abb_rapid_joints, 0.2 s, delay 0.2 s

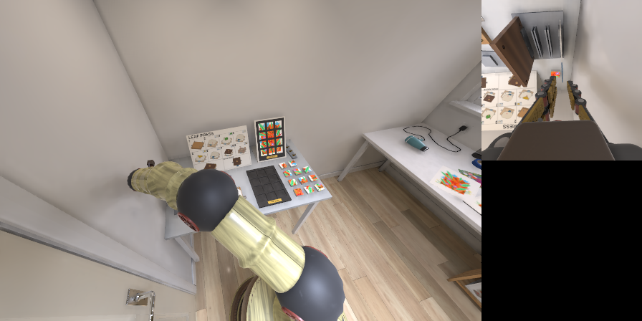R joints -54 22 33 70 -41 34 -108, 573 563 226, 55 12 -83, -21 98 0, 24. Torso joints 256. Base. Camera 56 193 927, 68 -5 -73, -6 -100 0
MoveAbsJ [-53.5,22.0,33.5,70.4,-41.3,33.9,-107.8], vmax, fine, tool0;
g_MoveTo 23.9;
Set_torso [256.3];
Set_base [0.0,0.0,0.0];

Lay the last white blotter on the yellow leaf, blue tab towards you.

MoveAbsJ [-53.6,22.4,34.1,70.2,-42.1,33.3,-106.7], vmax, fine, tool0;
Set_base [-0.1,-0.2,0.0];
